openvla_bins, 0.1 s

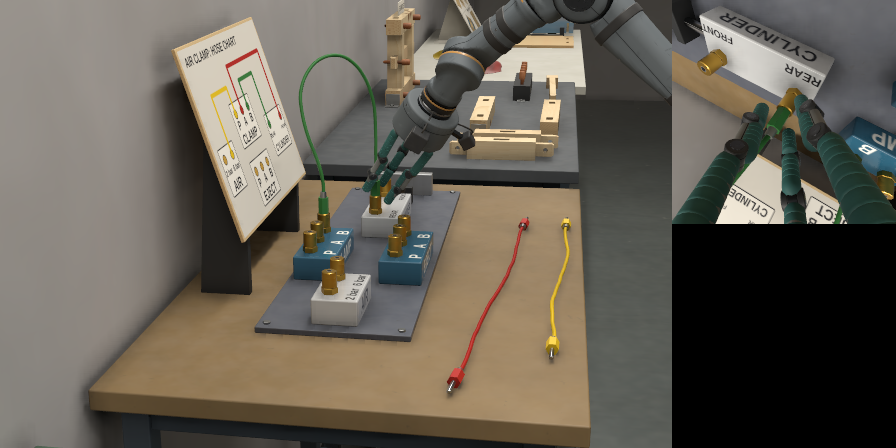R 82 -67 2002, -43 66 62, 62 71 -33, 36. Base. Camera 620, -2 -96 -29

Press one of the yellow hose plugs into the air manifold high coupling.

133 123 120 128 128 128 71 128 128 128
